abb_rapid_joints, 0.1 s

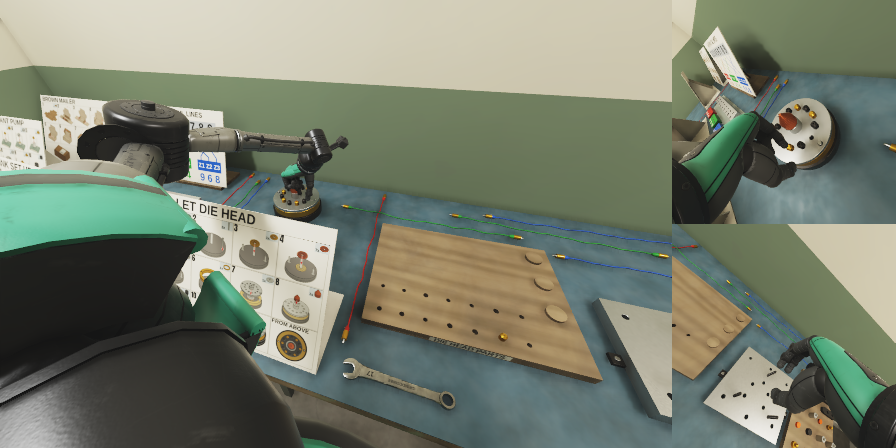R joints 70 47 -40 75 73 -81 -12, 601 -301 307, 1 0 -100, 87 50 1, 31, tips 15 23 124, 24 70 125, 6 70 125, -10 40 66, -21 39 60. L joints 97 71 -116 80 57 -77 106, 469 585 112, 0 1 -100, -4 -100 -1, 13, tips 15 -27 124, 15 -67 126, 6 -44 69, -10 -41 61, -22 -39 55. Torso joints 371. Base. Head 43 40. Camera 71 59 557, 54 52 -66, 69 -73 -2
T_ROB_R: MoveAbsJ [70.4,47.0,-40.3,75.5,73.4,-80.9,-12.5], vmax, fine, tool0;
T_ROB_R: g_MoveTo 31.4;
T_ROB_R: Set_thumb [14.6,23.3,124.4];
T_ROB_R: Set_index [23.7,69.5,125.1];
T_ROB_R: Set_middle [5.9,69.9,124.9];
T_ROB_R: Set_ring [-9.9,40.4,65.7];
T_ROB_R: Set_little [-21.4,38.6,59.8];
T_ROB_L: MoveAbsJ [96.7,70.8,-115.5,79.5,57.0,-77.4,106.1], vmax, fine, tool0;
T_ROB_L: g_MoveTo 13.0;
T_ROB_L: Set_thumb [14.8,-27.2,124.5];
T_ROB_L: Set_index [14.8,-66.7,126.0];
T_ROB_L: Set_middle [6.4,-43.7,69.1];
T_ROB_L: Set_ring [-10.0,-41.3,60.7];
T_ROB_L: Set_little [-21.7,-39.0,55.3];
Set_torso [371.2];
Set_base [0.0,0.0,0.0];
Set_head [43.4,40.4];

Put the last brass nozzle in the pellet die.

T_ROB_R: MoveAbsJ [70.2,47.1,-40.3,75.5,73.4,-80.8,-12.6], vmax, fine, tool0;
T_ROB_R: Set_thumb [14.5,23.4,123.7];
T_ROB_R: Set_ring [-10.0,40.4,65.7];
T_ROB_R: Set_little [-21.1,38.6,59.9];
T_ROB_L: MoveAbsJ [98.5,68.4,-116.0,86.9,56.4,-81.5,110.4], vmax, fine, tool0;
T_ROB_L: g_MoveTo 13.5;
T_ROB_L: Set_thumb [15.0,-26.9,124.5];
T_ROB_L: Set_index [14.8,-66.4,125.9];
T_ROB_L: Set_middle [5.9,-43.9,70.9];
T_ROB_L: Set_ring [-10.0,-40.6,64.8];
T_ROB_L: Set_little [-21.2,-39.7,58.3];
Set_torso [372.1];
